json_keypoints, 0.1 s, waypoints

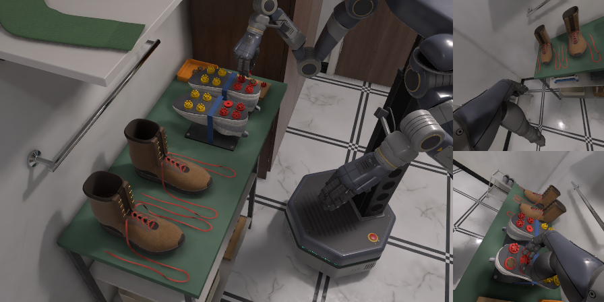R 459 -219 208, -1 0 -100, 74 67 -1, 16, tips 15 32 124, 24 63 126, 6 62 125, -10 43 56, -22 42 50. L 404 441 333, 0 0 -100, -100 0 0, 96, tips 15 12 123, 21 -106 124, 4 -106 125, -13 -107 122, -28 -104 102. Base. Camera 825 924 1144, -16 -63 -76, -97 23 1
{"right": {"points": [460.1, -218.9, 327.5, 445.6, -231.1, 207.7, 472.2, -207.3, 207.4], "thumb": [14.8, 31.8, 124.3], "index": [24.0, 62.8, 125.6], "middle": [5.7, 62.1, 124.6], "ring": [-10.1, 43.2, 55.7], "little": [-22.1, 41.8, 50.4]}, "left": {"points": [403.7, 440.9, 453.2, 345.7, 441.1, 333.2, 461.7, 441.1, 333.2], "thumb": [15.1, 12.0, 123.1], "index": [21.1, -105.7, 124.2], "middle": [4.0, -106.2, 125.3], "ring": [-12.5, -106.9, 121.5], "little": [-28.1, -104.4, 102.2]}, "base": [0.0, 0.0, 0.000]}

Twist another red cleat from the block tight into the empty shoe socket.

{"right": {"points": [519.4, -159.2, 327.3, 512.5, -168.3, 207.3, 524.6, -150.1, 207.2], "thumb": [17.8, 48.2, 119.2], "index": [22.5, 53.1, 122.6], "middle": [5.6, 55.2, 121.9], "ring": [-10.4, 42.6, 55.9], "little": [-21.4, 41.0, 51.1]}, "left": {"points": [403.3, 441.6, 453.6, 345.2, 441.6, 333.7, 461.2, 441.6, 333.6]}, "base": [0.4, 0.5, -0.001]}
